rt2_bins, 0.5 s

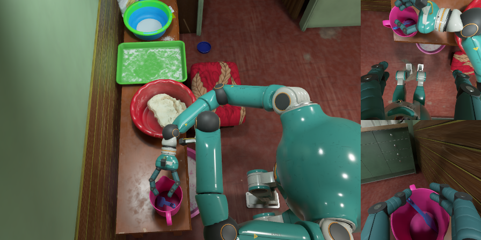R 582 2 203, 18 91 -36, 98 -22 -5, 36, tips 0 -27 145, 12 26 146, -12 26 146. L 431 -86 370, 0 0 -100, 0 -100 0, 126, tips 0 75 145, 12 -74 147, -12 -74 147. Camera 530 312 1382, -2 -47 -88, -100 5 0

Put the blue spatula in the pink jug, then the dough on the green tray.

0 125 70 154 107 167 73 6 128 98 128 128 158 129 128 158 129 128 128 128 128 128 128 0 128 128 128 128 128 128 128 128 128
